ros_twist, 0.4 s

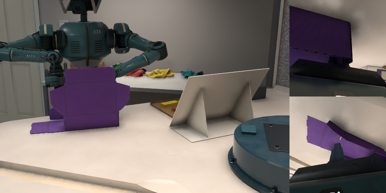R 438 -169 99, 26 3 -97, -58 80 -13, 0. L 507 82 21, 51 1 -86, 1 100 1, 9. Base. Camera 2005 -179 542, -93 25 -27, 26 96 -1

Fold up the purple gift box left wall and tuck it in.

right_twist: {linear: {x: -0.099, y: -0.002, z: -0.013}, angular: {x: -0.31, y: 0.08, z: 1.19}}
right_gripper: {position: 0.000}
left_twist: {linear: {x: 0.000, y: 0.000, z: 0.000}, angular: {x: 0.00, y: 0.00, z: 0.00}}
left_gripper: {position: 0.000}
cmd_vel: {linear: {x: 0.000, y: 0.000}, angular: {z: 0.000}}
